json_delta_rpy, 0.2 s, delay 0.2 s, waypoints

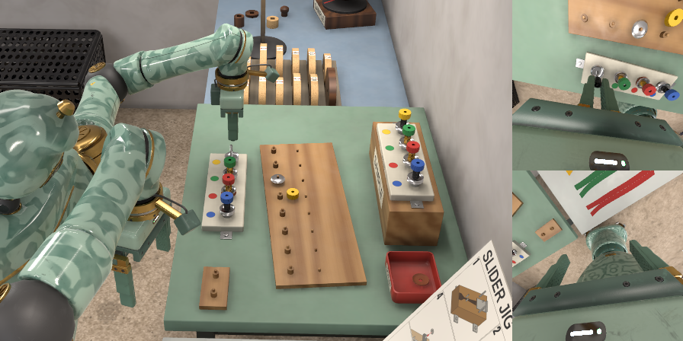R 348 32 231, 0 0 -100, 0 -100 0, 110. L 278 590 99, 0 0 -100, 32 -95 0, 13. Base. Camera 746 -656 1014, -25 75 -61, 95 32 1

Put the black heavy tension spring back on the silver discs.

{"right": {"position": {"x": 0.7, "y": 0.4, "z": 0.2}}, "left": {"position": {"x": -3.7, "y": -1.2, "z": -8.6}, "rotation": {"roll": -0.1, "pitch": 0.0, "yaw": 0.0}, "grip": 0.07}, "base": {"forward": 0.2, "left": -0.1, "turn_left": 0.0}}
